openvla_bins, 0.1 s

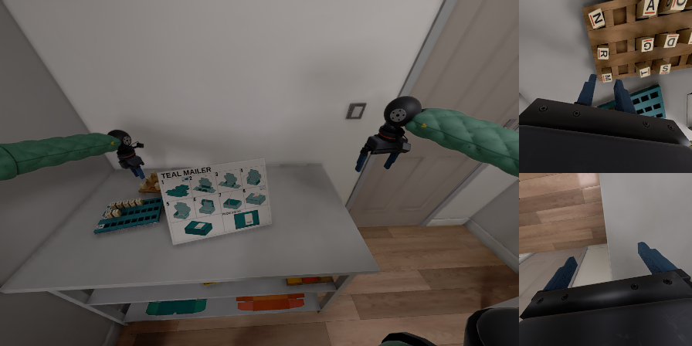R 430 -24 655, 0 78 63, -99 9 -12, 110. L -628 13 905, 0 78 63, 90 27 -34, 33. Base. Camera 1477, 0 -77 -63

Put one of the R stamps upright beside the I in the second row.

128 128 128 128 128 128 255 129 127 139 129 120 121 76 128 128 128
